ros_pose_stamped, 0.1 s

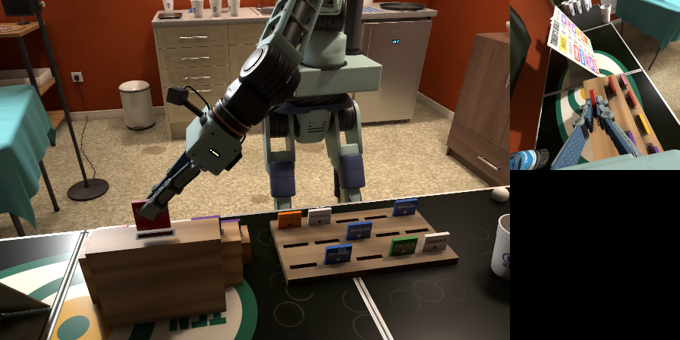R 611 -493 244, -2 -70 -72, -100 3 0, 8. Base. Camera 1135 -416 596, -85 15 -50, 18 98 -2
pose: {position: {x: 0.6110, y: -0.4930, z: 0.2436}, orientation: {x: 0.645, y: -0.666, z: 0.263, w: 0.269}}
gripper: {position: 0.0077}
base: {forward: 0.0000, left: 0.0000, turn_left: 0.000}

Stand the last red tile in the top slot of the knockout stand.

pose: {position: {x: 0.6110, y: -0.4930, z: 0.2416}, orientation: {x: 0.645, y: -0.666, z: 0.263, w: 0.268}}
gripper: {position: 0.0000}
